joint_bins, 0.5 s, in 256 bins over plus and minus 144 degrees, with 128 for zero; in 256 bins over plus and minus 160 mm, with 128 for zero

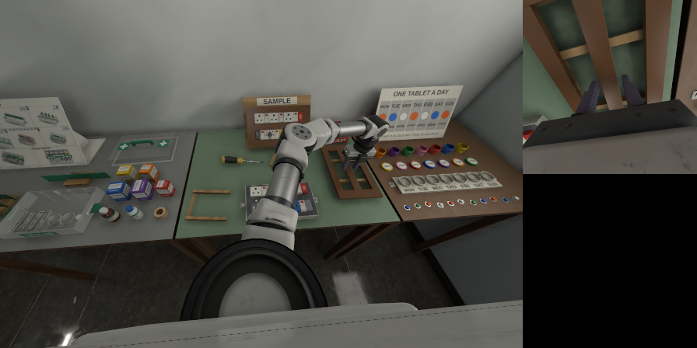R joints 14 89 103 58 85 79 -70, 723 -445 35, 0 1 -100, -3 -100 -1, 42. Torso joints 664. Base. Head -4 53. Camera 244 -6 648, 61 -5 -79, -8 -100 0

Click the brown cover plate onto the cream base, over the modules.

128 128 128 128 128 128 128 0 128 128 128 128 128 128
